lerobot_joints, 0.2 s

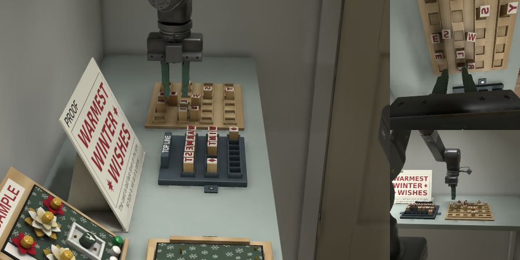R joints 13 52 78 0 50 77, 585 -186 74, -1 0 -100, -100 0 1, 27. Torso joints 485. Base. Camera 501 1077 597, 3 -90 -44, -100 -4 1
{"j1.pos": 12.8, "j2.pos": 52.3, "j3.pos": 77.7, "j4.pos": 0.1, "j5.pos": 50.3, "j6.pos": 77.5, "grip.pos": 25, "t1.pos": 485.2, "forward.pos": 0.0, "left.pos": 0.0, "turn_left.pos": 0.0}

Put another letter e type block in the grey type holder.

{"j1.pos": 14.4, "j2.pos": 56.1, "j3.pos": 71.2, "j4.pos": -0.1, "j5.pos": 52.8, "j6.pos": 75.9, "grip.pos": 25, "t1.pos": 485.2, "forward.pos": -0.1, "left.pos": 0.0, "turn_left.pos": 0.0}
